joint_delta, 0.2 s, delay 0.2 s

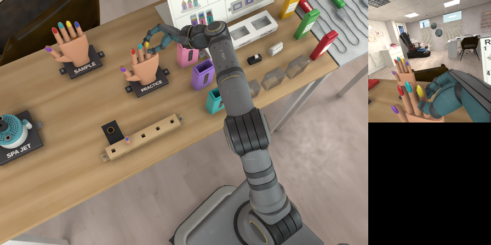R joints 9 40 -28 76 -92 -60 146, 641 -100 197, 25 77 -58, 95 -31 0, 14, tips 14 26 104, 19 53 106, 8 52 105. Torso joints 496. Base. Camera 177 239 1061, 24 -27 -93, -69 -73 3

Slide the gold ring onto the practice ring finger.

R498478486504489507527520t499491501i500510499m498511500 B500500500
